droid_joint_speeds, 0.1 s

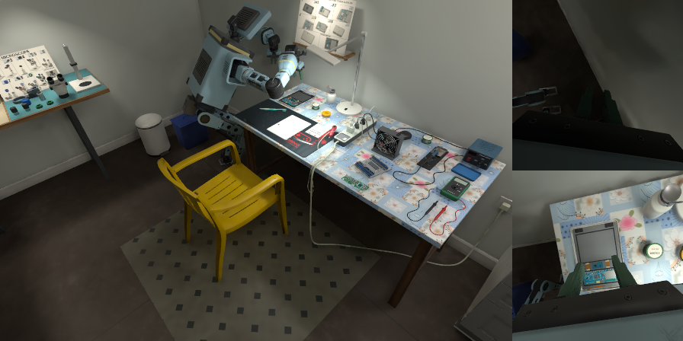R joints 103 76 -45 124 90 -94 -155, 465 -353 176, 33 13 -94, 36 -93 0, 50. L joints 138 24 -100 105 90 -101 -32, 503 133 101, 11 33 -94, 93 -36 -1, 18. Torso joints 280. Base. Camera -474 -2028 1035, 24 71 -66, 92 -38 -6

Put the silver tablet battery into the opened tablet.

[-0.16, 0.32, 0.04, -0.02, 0.09, 0.21, 0.29, 0.18, 0.00, -0.01, 0.00, 0.00, 0.00, -0.01, 0.01, 0.83, 0.000, 0.000, 0.000, 0.00]
